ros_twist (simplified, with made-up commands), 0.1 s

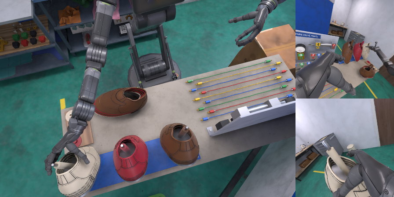R 688 -604 272, 90 -7 -44, -6 -100 2, 96, tips 15 -23 118, 21 116 118, 4 120 117, -12 130 105, -28 113 96. L 392 217 378, -19 -83 -53, -96 26 -7, 96, tips 16 12 123, 21 -102 125, 3 -106 126, -13 -107 122, -27 -102 104. Base. Camera 808 -312 993, -37 11 -92, 33 94 -2

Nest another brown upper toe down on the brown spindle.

right_twist: {linear: {x: -0.067, y: 0.021, z: 0.003}, angular: {x: -0.03, y: 0.29, z: 0.00}}
right_gripper: {position: 0.096}
right_thumb: {thumb_x: 0.000, thumb_y: 0.000, thumb_z: 0.000}
right_index: {index_x: 0.000, index_y: 0.000, index_z: 0.000}
right_middle: {middle_x: 0.000, middle_y: 0.000, middle_z: 0.000}
right_ring: {ring_x: 0.000, ring_y: 0.000, ring_z: 0.000}
right_little: {little_x: 0.000, little_y: 0.000, little_z: 0.000}
left_twist: {linear: {x: 0.000, y: 0.000, z: 0.000}, angular: {x: 0.00, y: 0.00, z: 0.00}}
left_gripper: {position: 0.096}
left_thumb: {thumb_x: 0.000, thumb_y: 0.000, thumb_z: 0.000}
left_index: {index_x: 0.000, index_y: 0.000, index_z: 0.000}
left_middle: {middle_x: 0.000, middle_y: 0.000, middle_z: 0.000}
left_ring: {ring_x: 0.000, ring_y: 0.000, ring_z: 0.000}
left_little: {little_x: 0.000, little_y: 0.000, little_z: 0.000}
cmd_vel: {linear: {x: 0.000, y: 0.000}, angular: {z: 0.00}}
